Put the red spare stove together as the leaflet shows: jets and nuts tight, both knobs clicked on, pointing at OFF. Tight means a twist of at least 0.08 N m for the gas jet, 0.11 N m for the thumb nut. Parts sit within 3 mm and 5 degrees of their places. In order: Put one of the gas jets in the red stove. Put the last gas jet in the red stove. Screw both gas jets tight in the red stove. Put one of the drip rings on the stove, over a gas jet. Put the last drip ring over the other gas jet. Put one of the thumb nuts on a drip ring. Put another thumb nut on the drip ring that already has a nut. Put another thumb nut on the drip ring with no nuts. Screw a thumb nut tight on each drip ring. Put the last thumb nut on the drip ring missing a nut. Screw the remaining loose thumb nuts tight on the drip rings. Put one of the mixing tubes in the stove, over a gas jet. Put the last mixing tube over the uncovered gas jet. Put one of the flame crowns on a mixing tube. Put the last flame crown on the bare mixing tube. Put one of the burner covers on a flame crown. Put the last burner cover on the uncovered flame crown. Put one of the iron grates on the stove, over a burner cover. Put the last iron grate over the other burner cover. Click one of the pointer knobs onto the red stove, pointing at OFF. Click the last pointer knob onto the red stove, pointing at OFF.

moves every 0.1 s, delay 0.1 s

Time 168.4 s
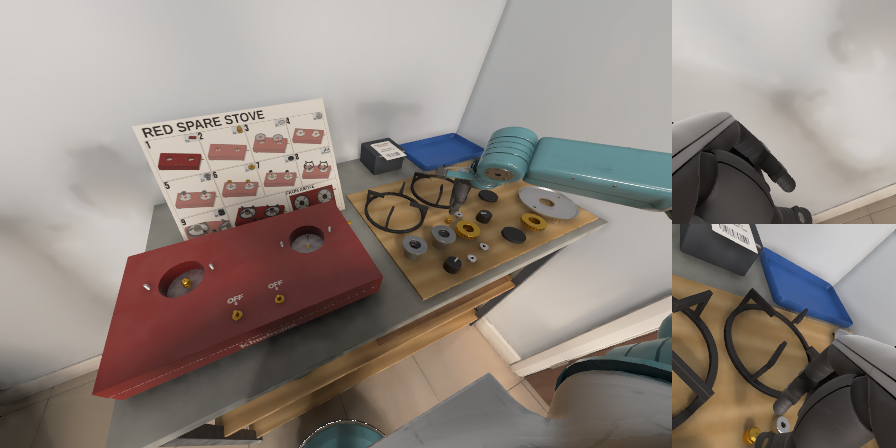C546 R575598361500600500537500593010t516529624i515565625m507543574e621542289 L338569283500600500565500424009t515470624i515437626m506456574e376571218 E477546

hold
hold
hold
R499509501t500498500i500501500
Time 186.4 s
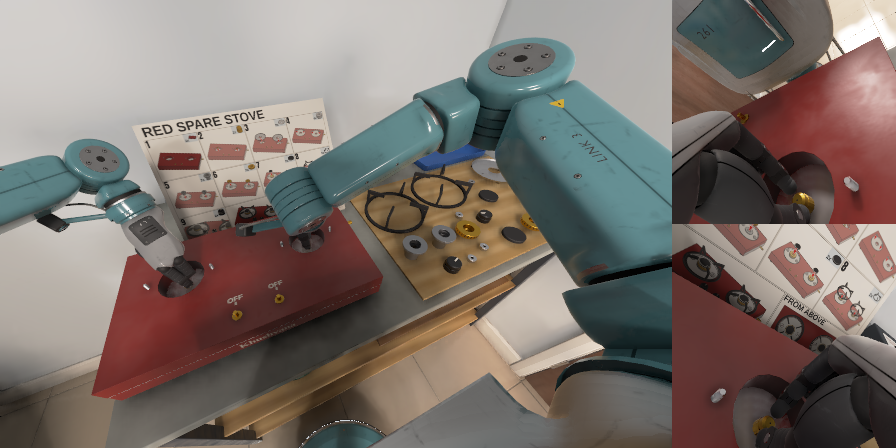C546 R483597333501600500489500599006t516532624i516560625m506545563e550524325 L426597308499600500414499551006t515468624i516439625m507455563e391540259 E477546

R500500499500445501500i499502500e550501497 L499499500500448499500t500502500m500502507e470496459
R500499500500446501500t499499500i499502500m500499507 L500499500500449499500i500498500m499501504
R500499500499453501500m500499504e530497494 L500500500500455499500m499502505
R500499500499460501500i500501500m500499507e515489494 L500500499501462499500m500501504
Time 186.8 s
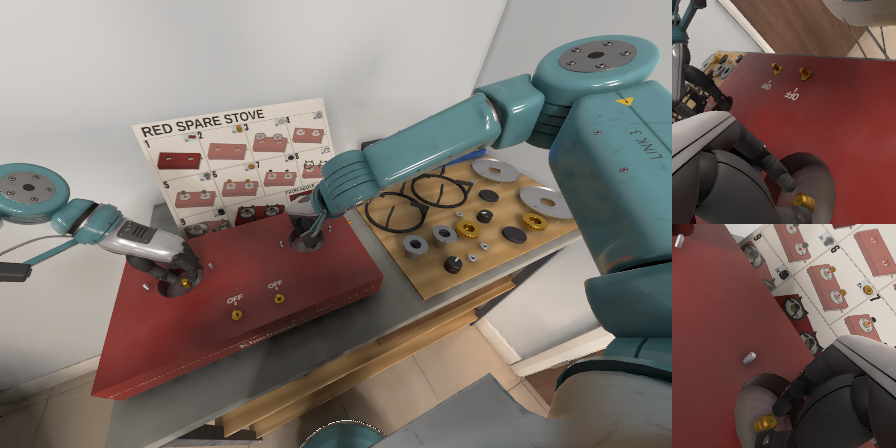C546 R483597332501600500423501564008t516530624i515563625m507544567e569523324 L426596308499600499402499480008t515470624i516437625m506456569e379538243 E477546

R500500500500464501500m500500505 L499500499501466500500i499499500
R499499501500467501500m500500505e504499499 L500500499501468500500m500500502e494483482
R499500501500469500500e506516503 L500501500500469500500m500499502
R499499501500469500500 L500500501500470500500
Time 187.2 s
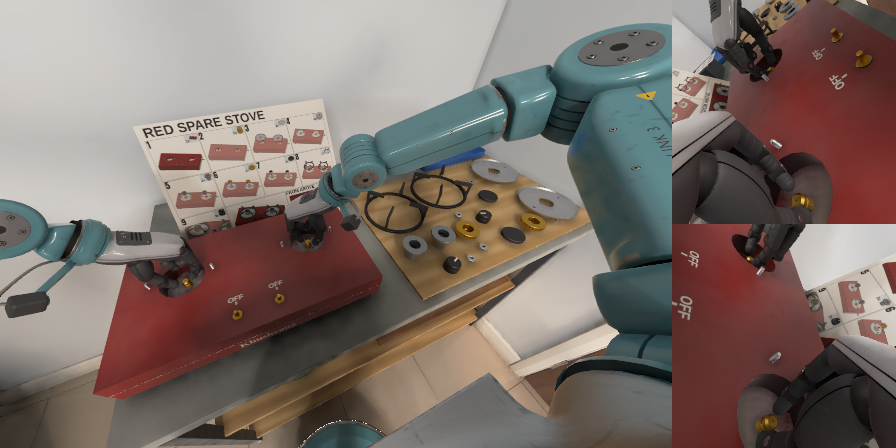C546 R483597333501600500402501519009t515530625i516564625m507543573e573521323 L425597308499600500423499436008t515470624i515436625m507457573e375533233 E477546

R500499500500468500500 L500499499500470499500
R500500499500466501500 L501500498500468499500e499499495
R499501499500465501500 L500501499500467500500e497512497
R499501500500462500500 L499501500500463500500e497520501
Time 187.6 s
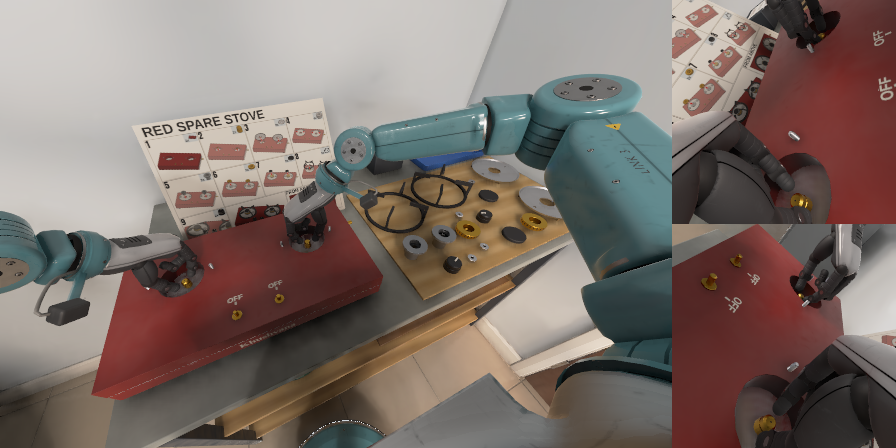C546 R483597333500600500404500473009t515530625i516564625m507543574e573531325 L426597307500600499459499409009t515470624i515436625m507457574e374527230 E477546

R500500500500455499500 L499499501500456500500
R500501500500449500500 L500500501500450500500
R499500500500446500500e450509503 L500501502501448500500
R500501500500445500500 L500503501501447500500
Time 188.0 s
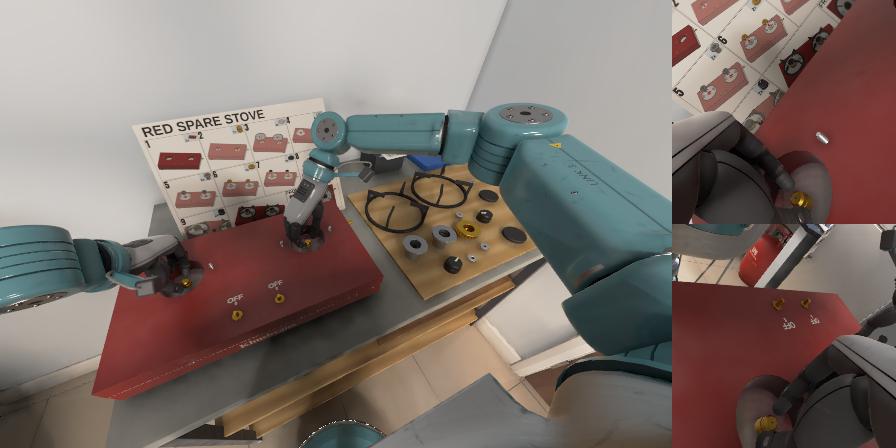C546 R483597333499600500441499419009t515530625i516564625m507543574e561540327 L425597307501600499522499402009t515470624i515436625m507457574e375533234 E477546

R499502500501445499500e444501495 L500505500500447500500e527502544
R500504500501446499500 L501506499500455501500e526499539
R500505500502446499500 L501503499500475502500e517498523
R500505500501454499500 L500501499499492501500
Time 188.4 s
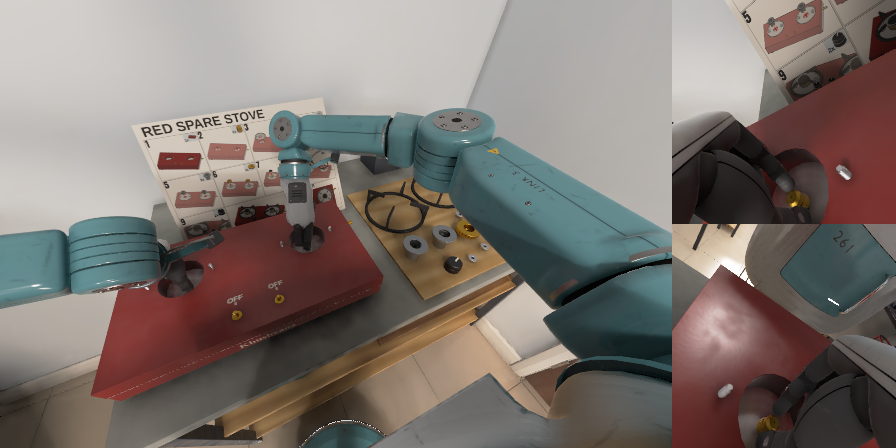C546 R483598332499600499515499401009t515530625i516564625m507543574e539541326 L426599307501600501578500437009t515470624i515436625m507457574e384533250 E477546

R500503500501474499500
hold
L501500501500500500500
hold
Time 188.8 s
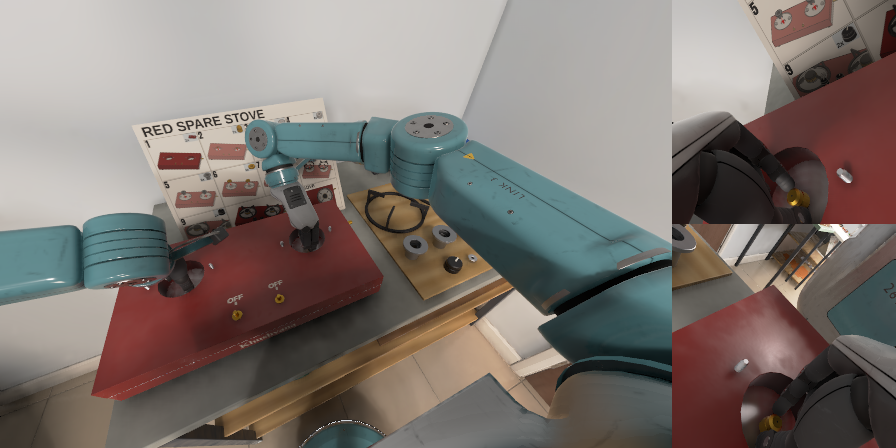C546 R483599332500600499546499411009t515530625i516564625m507543574e530542323 L425599307500600500579500439009t515470624i515436625m507457574e386533252 E477546

Rt500502500 Lt500499500
R500501500t500506500i500496500 L500501500t500496500i500504500
R500502501 L500502500
Rt500505500i500496500 Lt500496500i500504500
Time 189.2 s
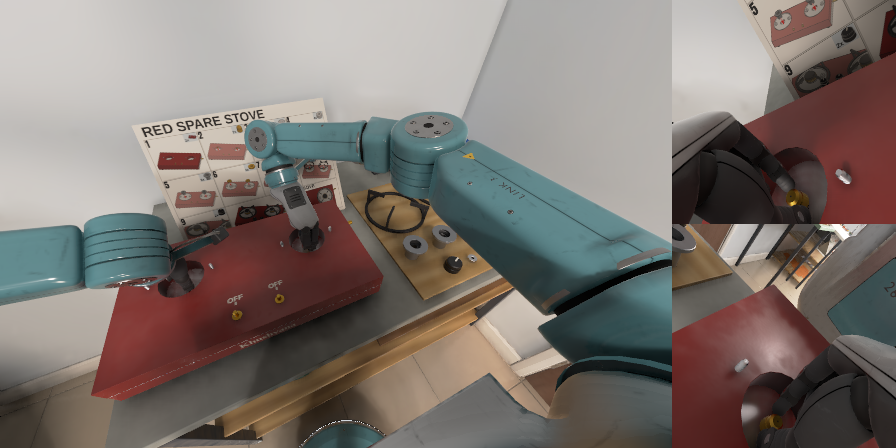C546 R483599332500600500546500411005t515533625i516562625m507543574e530542323 L426599307500600500579500439006t515468624i515437625m507456574e386533253 E477546

R500501500t500501499i500499500 L500501500t500497500i500504500
Rt501506498i501495498m500500499 L500501500t500499500i500502500
R500501500500501500500t501511496i502490496m500500497 L500501500500501500500t501494498i501507498m500500498
R500501500500517500500t501515495i502487495 L500501500500517500500t501488496i502512496m500500497
R500501500501538500500m500500497e528501508 L500501500500537500500t501487495i502513495m500500497e479497472
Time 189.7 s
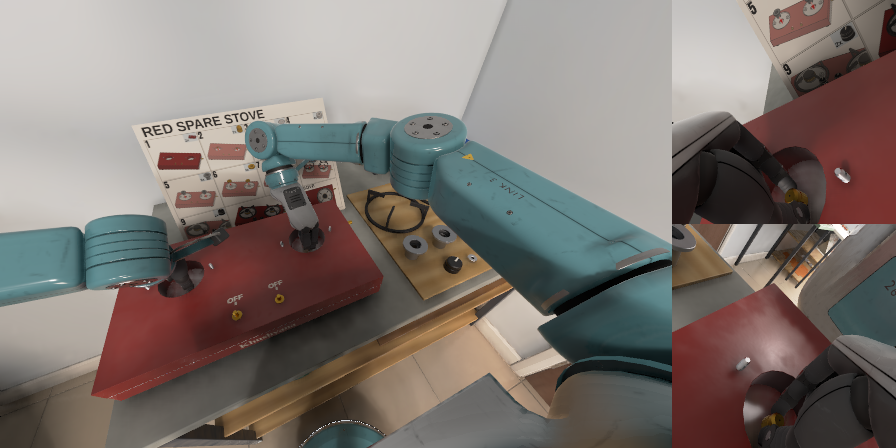C546 R483600332500600500544500410002t515535624i516560625m507543572e530542323 L426599307500600500577500437002t515465624i516440625m507456573e386534253 E477546

R500500500500550500500m500500497 L500500500500549500500t501486496i502514495m500500497
R500500501500553500500m500500497e549499509 L500500500500552500500t501487496m500500497
R500500501500553501500t503514496m500500497 L500500500500551500500m500500497
R500500501500551501500e551495503 L500500500500549499500m500500497e487495472
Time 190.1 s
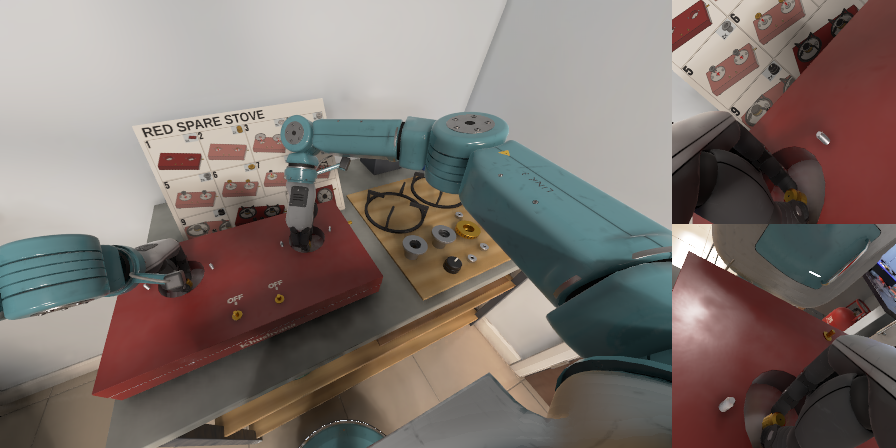C546 R483600333501600501475501403001t514536624i516559624m507544569e545543327 L425600308500600499520499402001t515464624i516441625m507456569e377533239 E477546

R500499501499546501500t503513496m500500497 L500501500500545499500e494488481
R500499501499541501500 L500500500500539499500m500500497
R500500501500537501500m500500497 L499500501500536500500
R500500501500536501500 L500500501500535500500t503487496m500500497
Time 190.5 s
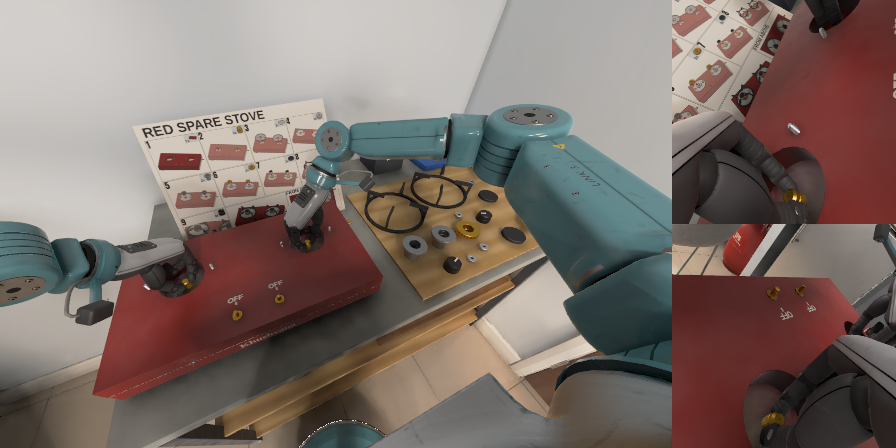C546 R483600333500600500421500438001t515536624i516559624m507544566e563540327 L425600308500600499459499409001t514464624i516441625m507456566e374530231 E477546

R500500501500536500500e522482495 L500500501500535500500e501508507
R500500501500536500500m500501498e513472495 L500500501500535500500
R500500501500534500500 L501500500501534499500m500499499
R500500501500531501500e499467494 L501500500501531499500
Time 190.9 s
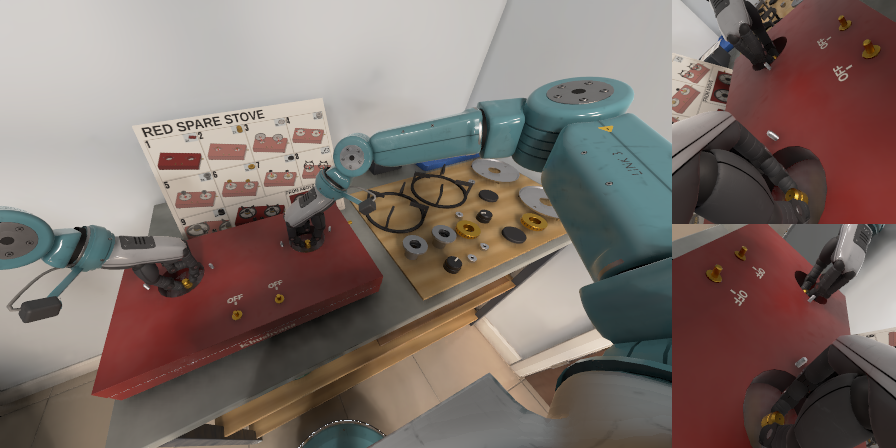C546 R483600333501600500401501485001t515536624i516559624m507544563e573532325 L425600308500600499421499439001t516465624i516441625m507456564e374533233 E477546

R500500501500529500500e497474495 L501500500500529500500
R501500500500529500500e500491498 L501500500500529500500e505506510
R500501500500533500500e504513502 L501501500500532500500
R500500500500537500500e503526505 L501500501500535501500
